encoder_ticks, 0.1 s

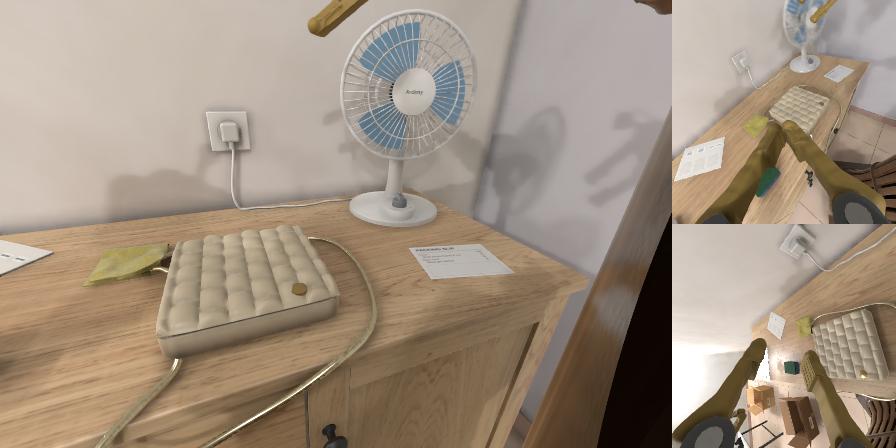R joints 152 99 62 136 -92 -66 -69, 408 -344 1158, 78 29 -56, -52 -21 -83, 44. L joints 137 41 48 123 -11 -12 123, 428 22 1123, 23 -84 -49, -96 -29 3, 0. Torso joints 389. Camera 147 -71 1066, 57 -71 -42, -77 -63 1
3773,3179,2753,3593,997,1298,1267,44,3611,2519,2591,3446,1928,1914,3453,0,389

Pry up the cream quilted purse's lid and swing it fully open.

3693,3228,2746,3591,1029,1363,1601,44,3495,2461,2614,3423,1912,1996,3415,0,390
